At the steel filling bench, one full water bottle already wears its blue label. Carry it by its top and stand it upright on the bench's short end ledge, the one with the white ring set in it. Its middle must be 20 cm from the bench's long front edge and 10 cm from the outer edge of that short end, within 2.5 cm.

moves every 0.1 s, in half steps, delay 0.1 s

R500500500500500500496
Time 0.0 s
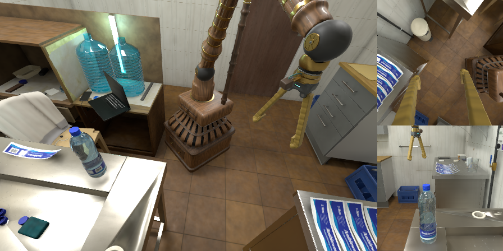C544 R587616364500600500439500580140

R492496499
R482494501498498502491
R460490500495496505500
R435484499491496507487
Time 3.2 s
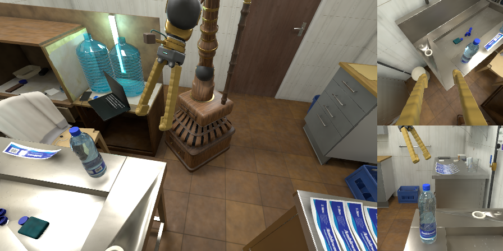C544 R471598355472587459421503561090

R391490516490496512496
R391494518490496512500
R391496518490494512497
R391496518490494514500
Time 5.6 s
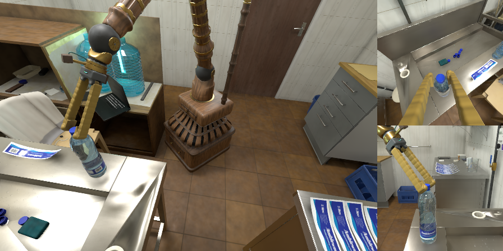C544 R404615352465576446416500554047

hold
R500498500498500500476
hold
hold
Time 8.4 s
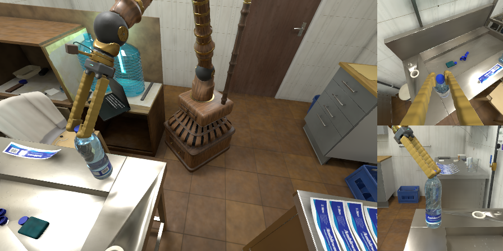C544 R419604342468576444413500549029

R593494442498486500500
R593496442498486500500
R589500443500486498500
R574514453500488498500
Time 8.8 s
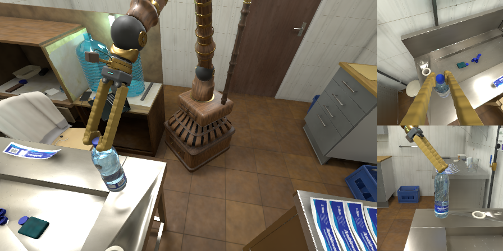C544 R439603329473576441409499541029

R556528466500490498500
R532536481
R513538494500496500500
R502530502
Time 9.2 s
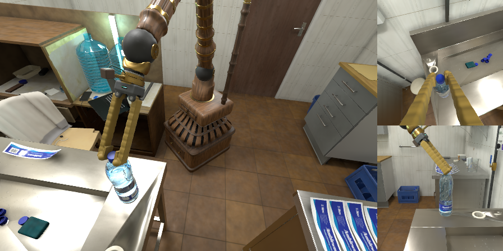C544 R449611322477576439407500536029

R500518502
R500508502
R500506502
hold
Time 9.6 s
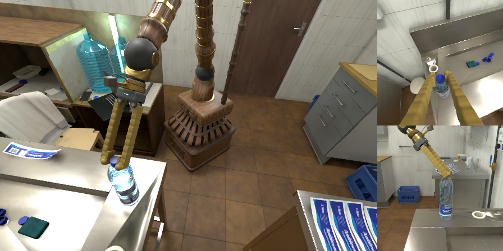C544 R449615322477576439406500535029

hold
R500494502500500500500
hold
hold
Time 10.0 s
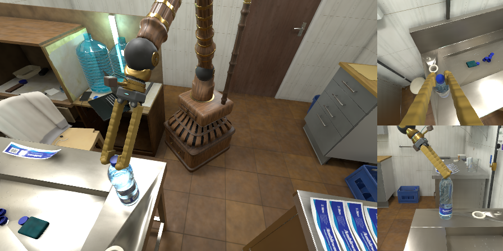C544 R449615323477576439406500535029

hold
hold
R500500500500500500516
hold
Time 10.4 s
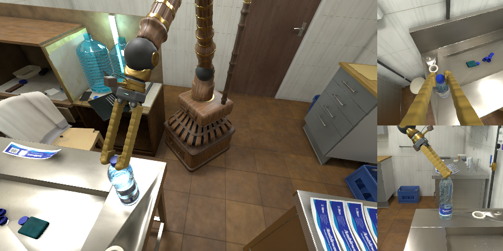C544 R449615323477576439406500535029

hold
hold
hold
hold
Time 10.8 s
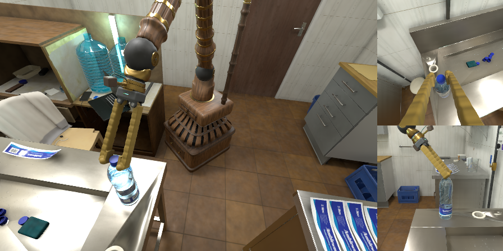C544 R449615323477576439406500535037

R500498502500500500513
R503490510
R509476521500500500519
R516446540
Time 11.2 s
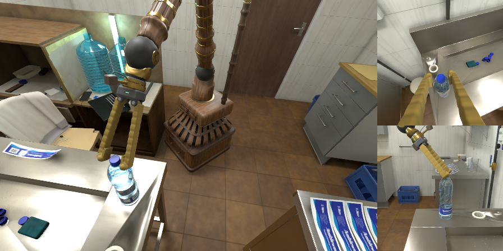C544 R449613324477576439406500535061

R520420554502500500514
R521404558
R520410554504500497518
R514432538
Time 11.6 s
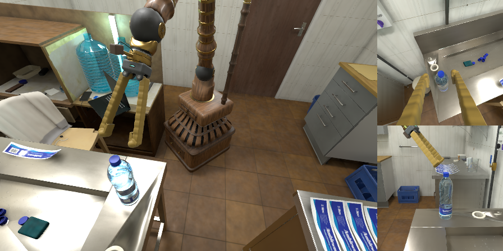C544 R454597335477576439406500535082

R507458521
R503482510502500500500
hold
hold
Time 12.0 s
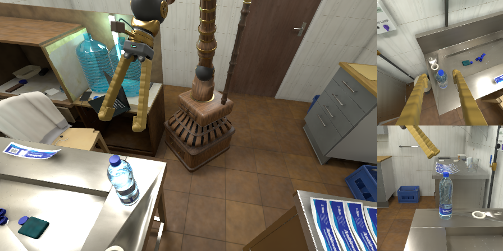C544 R455589339478577440406500535090

hold
hold
hold
hold
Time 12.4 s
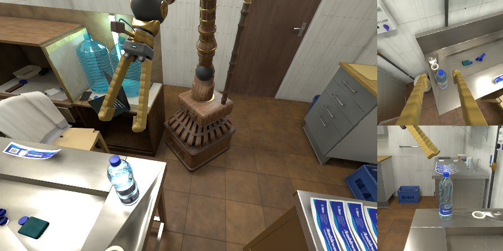C544 R455589339478577440406500535090

hold
hold
hold
hold
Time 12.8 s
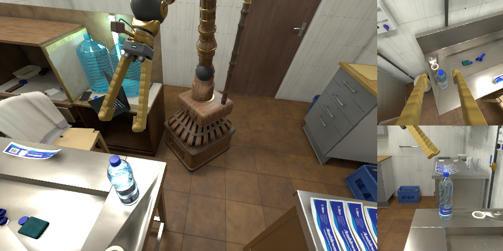C544 R455589339478577440406500535090

done
